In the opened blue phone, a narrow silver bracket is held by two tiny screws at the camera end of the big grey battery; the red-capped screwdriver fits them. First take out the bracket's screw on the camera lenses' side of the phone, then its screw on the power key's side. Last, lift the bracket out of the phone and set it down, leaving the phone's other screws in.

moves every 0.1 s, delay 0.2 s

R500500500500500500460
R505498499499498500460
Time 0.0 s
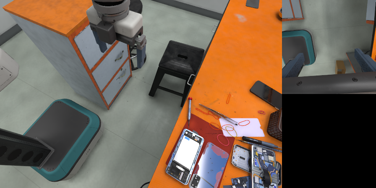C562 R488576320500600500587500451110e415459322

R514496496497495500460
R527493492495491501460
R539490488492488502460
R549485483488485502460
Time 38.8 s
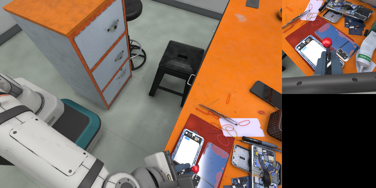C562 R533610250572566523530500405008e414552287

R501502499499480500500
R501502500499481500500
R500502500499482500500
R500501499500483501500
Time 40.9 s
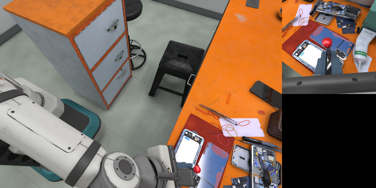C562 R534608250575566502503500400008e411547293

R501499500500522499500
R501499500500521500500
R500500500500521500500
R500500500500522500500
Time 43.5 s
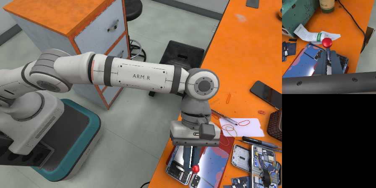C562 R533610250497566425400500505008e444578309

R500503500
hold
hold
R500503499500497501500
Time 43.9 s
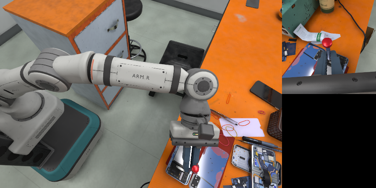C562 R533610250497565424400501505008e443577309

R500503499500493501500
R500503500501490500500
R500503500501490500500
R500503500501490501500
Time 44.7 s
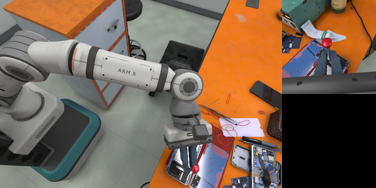C562 R533610250513565425401500483008e435565310

R500503499501486501500
R500503499501485501500
R500502500501484500500
R500502500500483500500
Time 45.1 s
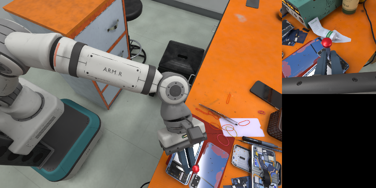C562 R533610250529565430407500462008e426555309

R500502500500482501500
R500502499501482501500
R500502499501483501500
R499502499500489501500
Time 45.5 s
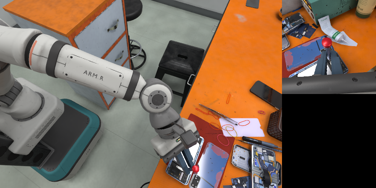C562 R534610250544565438418500443008e421550308

hold
hold
R500500499
R500498499
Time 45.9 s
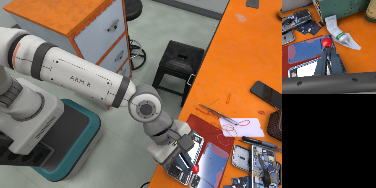C562 R533610250551565444426500433008e417547307

hold
R500498500
hold
hold
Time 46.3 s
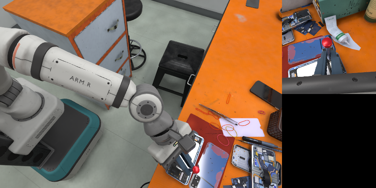C562 R533609249551566444426500433008e417547307

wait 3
R500501500
R499502499
R499503499
R500503499
hold
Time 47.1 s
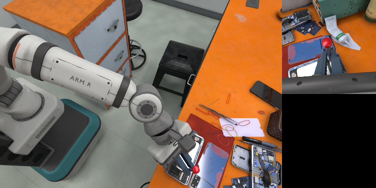C562 R533610249551566444426500433008e417547307

R500503500500500500500
hold
hold
R501502499500495500500
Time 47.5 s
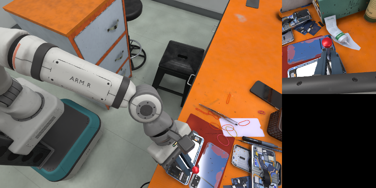C562 R533610249551565444426500433008e417547307

R501502499500489500500
R500502499501487500500
R500502500500488501500
R500503500500489501500
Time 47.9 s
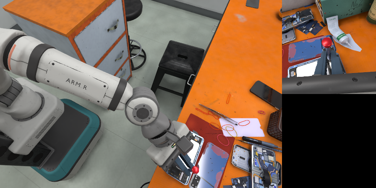C562 R533610249555565448431500428008e415546306

R500503500500490501500
R500503500500491501500
R501503501500492501500
R501502501500494501500
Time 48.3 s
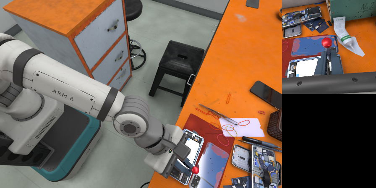C562 R533610249564565458445500417008e412545304

hold
hold
R500503500
hold
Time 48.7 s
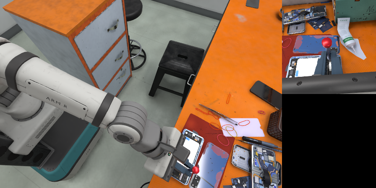C562 R534610249566565462451500413008e411544303

R500503500501497501500
R500503500501493501500
R500503500500491501500
R500503500500491501500
R500503500500491501500
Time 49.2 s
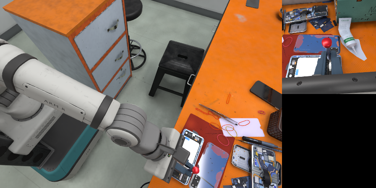C562 R534610249568565466455500411008e411544302

R500503500500491501500
R500503500500491501500
R500503500500491501500
R500503500500491501500
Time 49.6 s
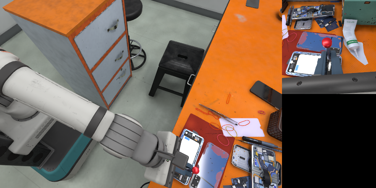C562 R534610249572565475466500406008e410544300

R500503500500491501500
R500503500500494501500
R500503500500497501500
hold
